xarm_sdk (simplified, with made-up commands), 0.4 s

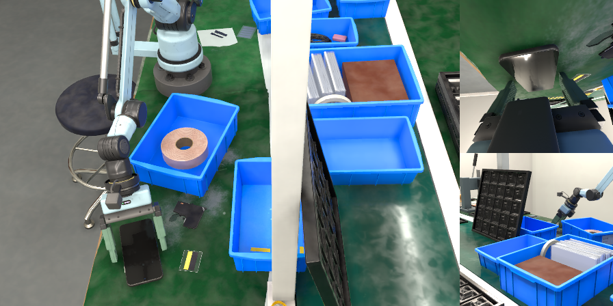R 559 44 18, 52 24 -82, -42 91 0, 90. Camera 1104 389 927, -67 -17 -73, -18 98 -6
arm.set_servo_cartesian([559.5, 44.1, 17.9, -179.9, 35.2, -155.1])
arm.set_gripper_position(818)

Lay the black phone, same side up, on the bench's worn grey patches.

arm.set_servo_cartesian([558.6, 46.2, 32.1, -180.0, 35.1, -155.1])
arm.set_gripper_position(826)
